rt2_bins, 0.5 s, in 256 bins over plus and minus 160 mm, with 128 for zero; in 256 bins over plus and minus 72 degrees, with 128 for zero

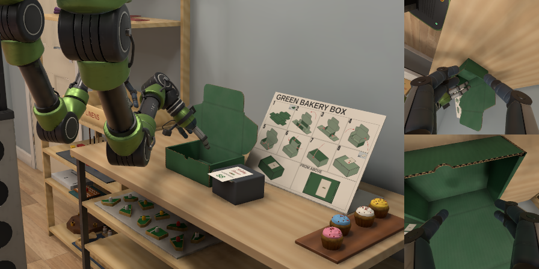R 626 124 118, 61 18 -77, -3 98 21, 84, tips 0 -52 146, 12 49 147, -12 49 147. L 533 378 204, 12 -51 -85, 85 49 -18, 44, tips 0 31 146, 12 -30 146, -12 -30 147. Base. Camera -414 -1141 614, 62 73 -28, 77 -64 1

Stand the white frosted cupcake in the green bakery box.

0 144 23 127 119 136 134 85 128 128 128 128 128 128 128 128 128 128 128 128 128 128 128 166 128 128 128 128 128 128 128 128 128 128 128 128
